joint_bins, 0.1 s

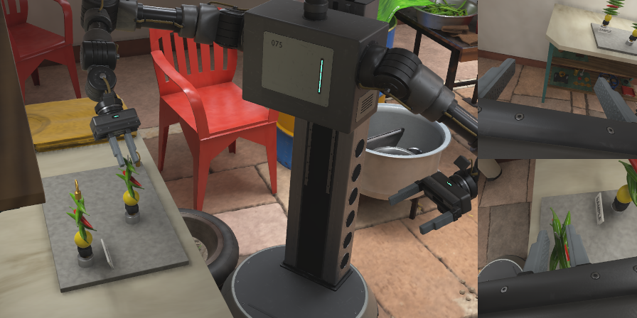R joints 106 50 -111 104 -30 14 -92, 601 -183 195, 31 68 -66, 91 -41 0, 24. L joints -32 50 60 128 -59 14 -113, 397 458 195, 80 -52 -30, -55 -83 -4, 110. Torso joints 675. Camera 1588 829 1040, -70 -49 -52, -58 81 2

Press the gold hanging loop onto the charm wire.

131 136 128 133 125 130 126 56 128 128 128 128 128 128 128 255 128
